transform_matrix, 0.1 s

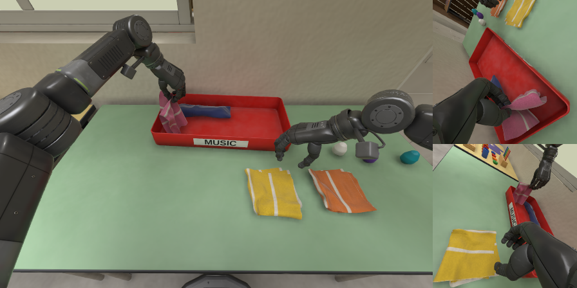R 439 -208 122, -3 4 -100, 50 86 2, 41, tips 15 19 125, 21 75 126, 4 75 125, -13 76 122, -28 78 110. L 686 160 161, 31 25 -92, 7 96 28, 0, tips 15 -41 124, 21 -56 126, 4 -56 125, -12 -49 121, -28 -52 109. Base. Head 0 40. Camera 142 0 512, 68 0 -74, 0 -100 0
right matrix: -0.863 0.504 -0.032 0.439 0.502 0.864 0.043 -0.208 0.049 0.021 -0.999 0.122; gripper: 0.041; thumb: 0.015 0.019 0.125; index: 0.021 0.075 0.126; middle: 0.004 0.075 0.125; ring: -0.013 0.076 0.122; little: -0.028 0.078 0.110
left matrix: -0.949 0.067 0.308 0.686 0.147 0.958 0.245 0.160 -0.279 0.278 -0.919 0.161; gripper: 0.000; thumb: 0.015 -0.041 0.124; index: 0.021 -0.056 0.126; middle: 0.004 -0.056 0.125; ring: -0.012 -0.049 0.121; little: -0.028 -0.052 0.109
base: 0.000 0.000 0.000
head: 0.001 0.698

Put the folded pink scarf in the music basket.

right gripper: 0.042
left matrix: -0.949 0.068 0.308 0.686 0.148 0.958 0.244 0.145 -0.279 0.278 -0.919 0.152; thumb: 0.015 -0.045 0.122; index: 0.020 -0.050 0.124; middle: 0.004 -0.055 0.124; ring: -0.012 -0.050 0.121
